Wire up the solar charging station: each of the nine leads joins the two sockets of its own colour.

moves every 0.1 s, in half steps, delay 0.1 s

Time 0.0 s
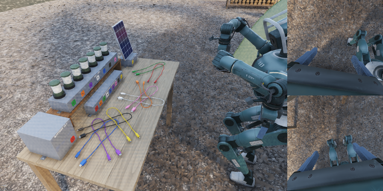C537 R621646533500600500548500588110e666604592 L626659398499600500547501588110e598608468

hold
R500496500 L500496500
R500488500e500488500 L500488500e500488500
R500476500e500474500 L500476500e500474500
R500464500e500462500 L500464500e500462500
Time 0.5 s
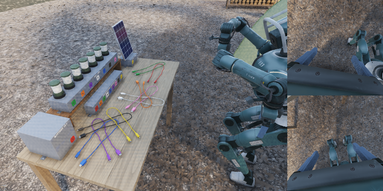C537 R621643533500600500548500588110e666602592 L626656398499600500547501588110e598606468

R500454500e501456498 L500454500e500456500
R500444500e501452498 L500444500e502452501
R500448500e501454498 L500448500e500454500
R500456500e500456500 L500456500e500456500
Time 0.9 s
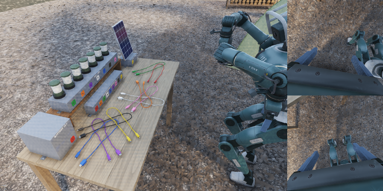C537 R621633533499600500548500588110e666592592 L626646398499600499547501588110e598596468

R500458500e500458500 L500458500e500458500
R500458500e500458500 L500458500e500458500
R500460500e500458500 L500460500e500458500
R500460500e500458500 L500460500e500458500
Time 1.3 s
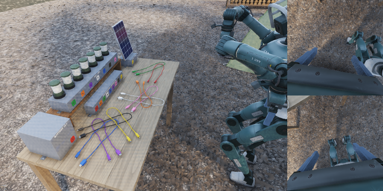C537 R621624533500600500548500588110e666583592 L626637398499600500547501588110e598587468

R500458500e500458500 L500458500e500458500
R500456500e500458500 L500456500e500458500
R500458500e500458500 L500458500e500458500
R500460500e500460500 L500460500e500458500
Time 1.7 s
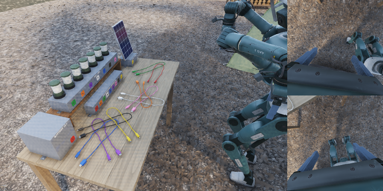C537 R621615533500600500548500588110e666575592 L626628398499600500547501588110e598579468

R500460500e500460500 L500460500e500458500
R500460500e499460502 L500460500e498460499
R500460500e500458500 L500460500e498458499
R500462500e499458502 L500462500e498458499
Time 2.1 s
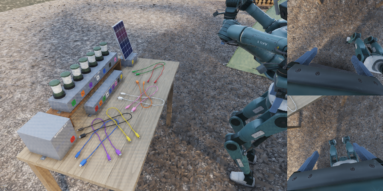C537 R621607533500600500548500588110e666566592 L626619398499600500547501588110e598570468

R500470500e499462502 L500470500e498462499
R500482500e499476502 L500484500e498476499
hold
R500500500 L500498500
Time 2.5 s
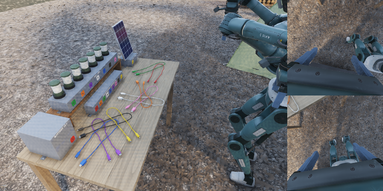C537 R621603533500600500548500588110e666561592 L626616398499600500547501588110e598565468

hold
hold
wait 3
L504500497498500499500
L505500496e493510496
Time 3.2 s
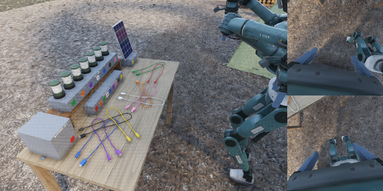C537 R621603533500600500548500588110e666561593 L626615398499600499547501588110e598565468

L505498494496500498500e491516495
L508498493495500497500e489518495
L509498491493500496500e489520495
L512496490493500496500e486526493
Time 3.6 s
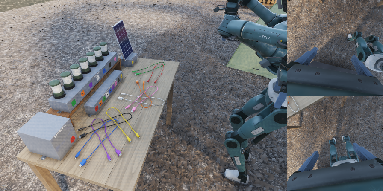C537 R621603533499600500548500588110e666561592 L628615396501600496547503588110e596568467

L513496489490502497500e485530490
L514494487488502496500e483534489
L517492484488502494500e484536487
L518490482486502493500e483542485
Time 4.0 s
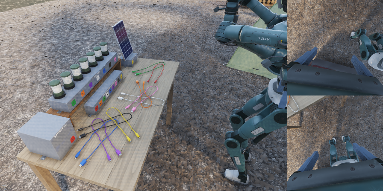C537 R621603533499600500548500588110e666561592 L631614394504599489548508587110e593575464

L520486483484504492500e482548482
L520484483482504491500e483550480
L521480481480504490500e484552478
L522476480479506489500e486554475
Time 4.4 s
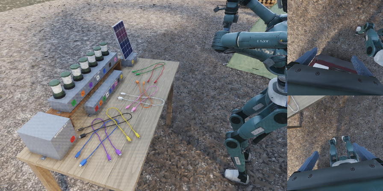C537 R621603533499600500548500588110e666561593 L635611390510597477551515585110e589585460

L522472480476508485500e488560476
L519468481474510485500e490564472
L518462482473510482500e492566467
L517458484472512479500e497566462
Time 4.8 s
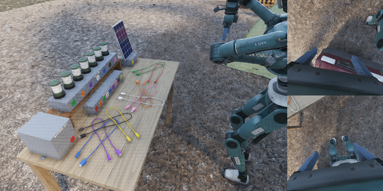C537 R621603533499600500548500588110e666561593 L639605386517590460558524578110e587598454

L514454487470514476500e502568461
L510448489466516474500e506570458
L505442494465518471500e510568454
L503438499465518467500e515566449
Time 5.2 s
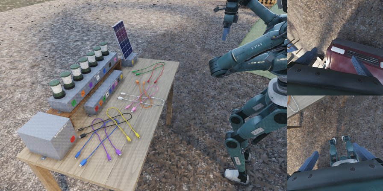C537 R621603533499600500548500588110e666561592 L642594384527574439570529565110e588613446

R500500500 L496434503464520461500e520566447
L488432510464520457500e525564443
L479432514464522452500e530558441
L470432523464522448500e534554439
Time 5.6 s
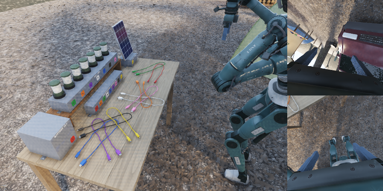C537 R621603533500600500548500588110e666561592 L640580385534546418586520547110e593626434

L462434530462522442500e538548439
L453438539462522438500e542544436
L444446548462520433500e546536432
L436454555461518428500e550528433
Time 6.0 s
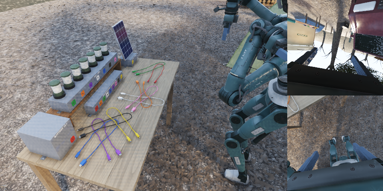C537 R621603533500600500548500588110e666561592 L632567392532507406595491531110e602635421

L427466559461518424500e551522432
L416478563460516421500e552512434
L404494565458516415500e553506437
L387512566459518409500e551498441
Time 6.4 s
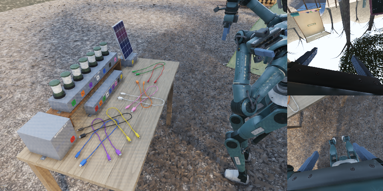C537 R621603533500600500548500588110e666561592 L615560405513466407581449530110e613638407

L371534564460520403500e549490444
L362560562460522398500e548484446
L363592560461520392500e543478448
L376624558458518389500e542474454
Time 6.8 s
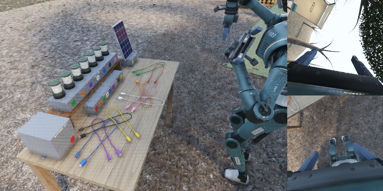C537 R621603533500600500548500588110e666561592 L588570419468447422535417542110e622635396

L396652550458514389500e537468458
L420676542455512387500e533462463
L435692548448518388500e522454466
L436654573449538415500
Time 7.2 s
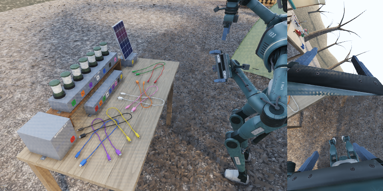C537 R621603533499600500548500588110e666561592 L568603429425469442475432568110e629627388

L434570599466554462500
L436492616484562501500
L448452624493564519500
L462442627491566522500
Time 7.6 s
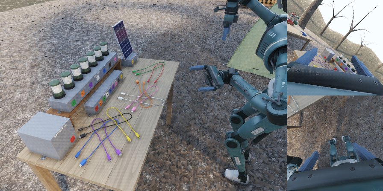C537 R621603533500600500548500588110e666561592 L555615449404479480491456589110e627624388

L478444626489564521500
L492450622485562520500
L504458619484562519500e484484505
L514466613480560517500e483476502
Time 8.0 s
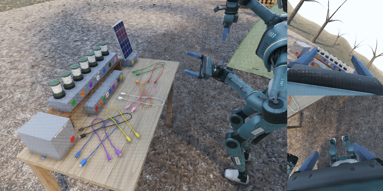C537 R621603533500600500548500588110e666561592 L551606474409467524535467587110e624623389

L522476606477556513500
L529486596474554511500
L534496587472552510500
L537506577469550509500e489484503
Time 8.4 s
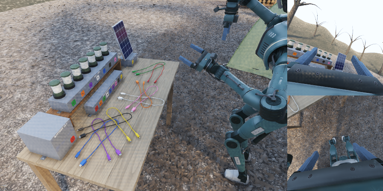C537 R621603533500600500548500588110e666561592 L556603495428468562569484571110e621620390

L537516568467546508500e487482504
L539522556466542505500
L538532544465538502500
L535540533462534500500
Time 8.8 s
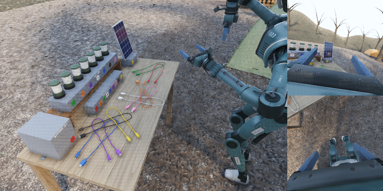C537 R621603533500600500548500588110e666561592 L563608508453484587588501548110e619618391

L529546522462532500500
L526548511462528500500
L523552503461526498500
L521550495459522497500
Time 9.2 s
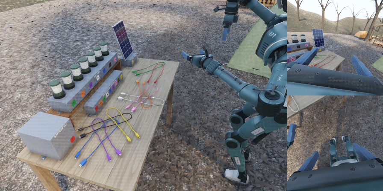C537 R621603533500600500548500588110e666561592 L570618512473509596596511526110e617615392

L516552486460520495500
L514552478462516496500
L510550471462514496500
L508544468464512495500
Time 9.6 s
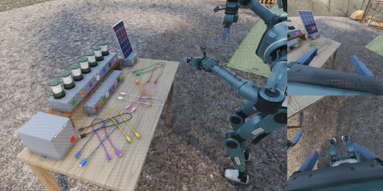C537 R621603533500600500548500588110e666561592 L573628508486537592599513509110e617613392

L505540464464510495500
L504538462465508493500
L503536459467506494500
L501532458469506495500
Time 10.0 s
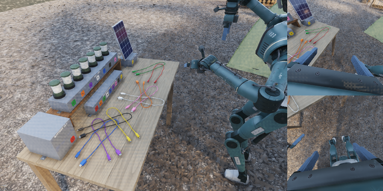C537 R621603533500600500548500588110e666561592 L574637501494559581599510500110e616612393

L500526457471504496500
L499522459473504495500
L498520461475502496500e498490499
L500516462478502495500e497488501
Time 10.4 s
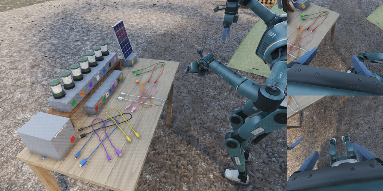C537 R621603533500600500548500588110e666561592 L574642492499574567600507495110e615611393

L499512463479500496500
L499512466479500496500
L499510470481500497500
L499508475486500497500
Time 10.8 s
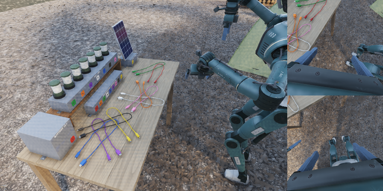C537 R621603533500600500548500588110e666561592 L574645484501583555600503494110e615610393

L500504478488500496500
L498504481490498497500
L498502486492498498500
L500502491496500500500
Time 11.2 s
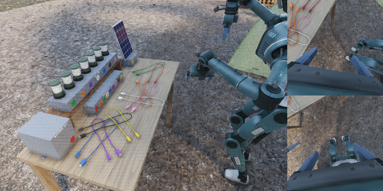C537 R621603533500600500548500588110e666561592 L574646480502587548600500495110e615609393

hold
L501500498
hold
hold
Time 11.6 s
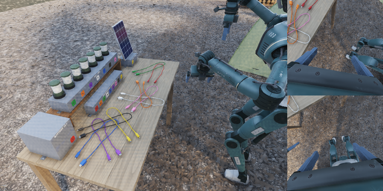C537 R621603533500600500548500588110e666561592 L574646479503588547600500494110e615609393

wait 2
R501500498496504498500
R505502496492508498500
R505502494486514497500
R509502491480520494500e511506522
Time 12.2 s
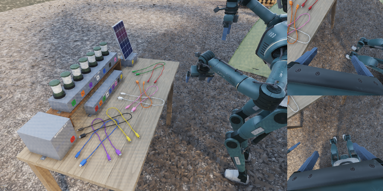C537 R622603532501600495553504585110e666562594 L574646479503588547600500494110e615609393

R511500488475528492500e514508525
R515498483470532489500e518512531
R516494481465538484500e520518535
R516488481461546480500e525520540
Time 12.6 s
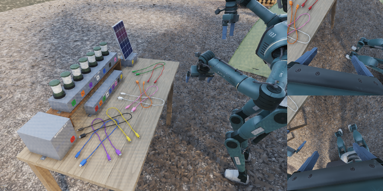C537 R625602529505596473571516569110e670564600 L574646479503588547600500494110e615609393

R517482480455552474500e529524544
R515474479451556468500e532528548
R512464481448562462500e536532548
R507454486445566454500e542534549 L500502500498500499500
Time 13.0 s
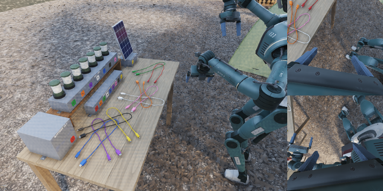C537 R628597525506580440595514528110e676570610 L574646479503588547600500494110e615609393

R503444495441568445500e549536550
R497438505436568436500e555540551
R489430517434570428500
R481426533431568420500
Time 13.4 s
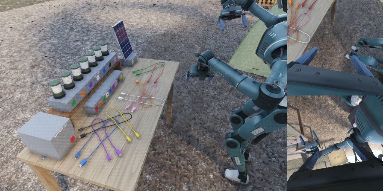C537 R627585526496544410594472481110e687577620 L574646479503588547600500494110e615609393

R472426551426566412500
R463432571420564407500
R458440591413560402500
R455452610405556400500
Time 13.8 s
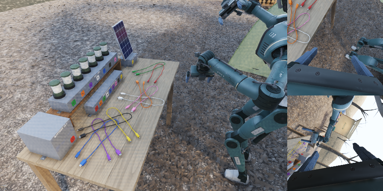C537 R620571540466502406543411483110e703586627 L574646479503588547600500494110e615609393

R452470633397552398500
R450494659388554398500
R452520680385556405500
R459550688392560417500
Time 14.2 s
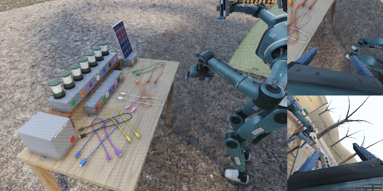C537 R611569572424478439481418554110e722595630 L574646479503588547600500494110e615609393

R469576682410562431500
R483598664433562438500e552532495
R495616646458558442500e539524495
R509628622478548442500e529518497
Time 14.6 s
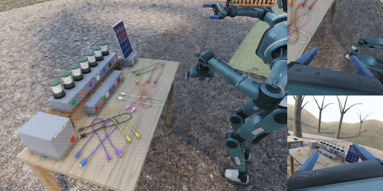C537 R607588606401499487488466593110e734601629 L574646479503588547600500494110e615609393

R521630599493538440500e521518495 Le499504502
R535630572501524437500e513518496 Le501494498
R546626551505510437500e513516496
R555618528504500439500e511514497
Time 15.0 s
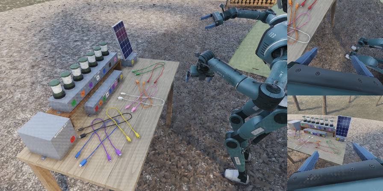C537 R614615623409541506493471595110e738604628 L574646479503588547600500494110e615609393

R563608510502490443500e506510496
R565594495501482446500e504508497
R567578487498476452500e506512496
R566564480495474457500e505508498
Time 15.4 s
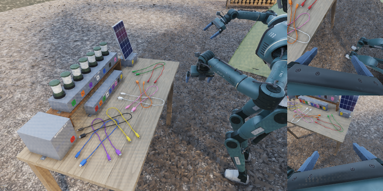C537 R628635623431572497472477593110e740607628 L574646479503588547600500494110e615609393

R564552477494472463500e504508497
R558538474493472470500e501506498
R551530475491474473500e503506499
R545520478492478480500e501506498
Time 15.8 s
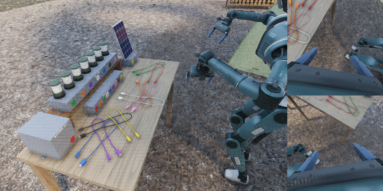C537 R640643618452585481451491587110e741608627 L574646479503588547600500494110e615609393

R537514481494480486500e505504498
R528510485495484488500
R516504490495490493500
R507502495497496496500
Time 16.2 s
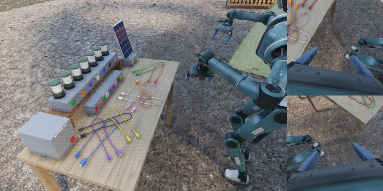C537 R646646614462588472441499580110e741608627 L574646479503588547600500494110e615609393

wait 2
R500500500
hold
B501500500
B506501501
B515502503
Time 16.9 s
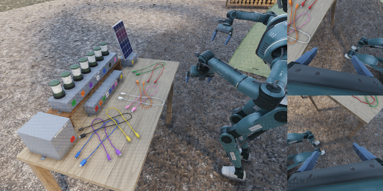C537 R646646614462588472440500580110e741608627 L574646479503588547600500494110e614609393

B525503506
L496502500 B534504508
B541505510
B548506511
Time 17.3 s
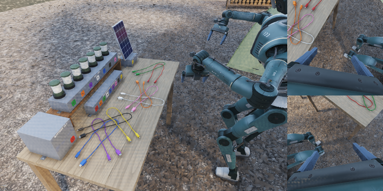C537 R634646617463588471439500579110e726608633 L563646481502588547600500496110e604609396

B555506512
B561507513
B566508515
B569509516
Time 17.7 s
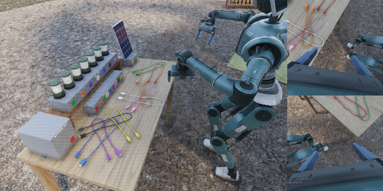C537 R607646623464588470436500577110e697608643 L542646484500588547600500500110e585609401

B571509516
B572509516
B573509517
B572509517
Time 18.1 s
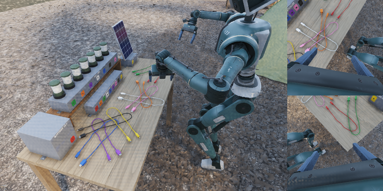C537 R573646629465588468433500574110e662608653 L515646487498588547600500504110e562609406

B569509516
B565508514
B561508513
B556507513
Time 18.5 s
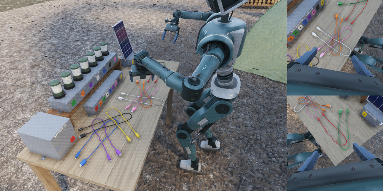C537 R541646633467588467429500571110e629608661 L488646489496588547600500509110e539609410

B549506512
B541505510
B533504507
B525503505
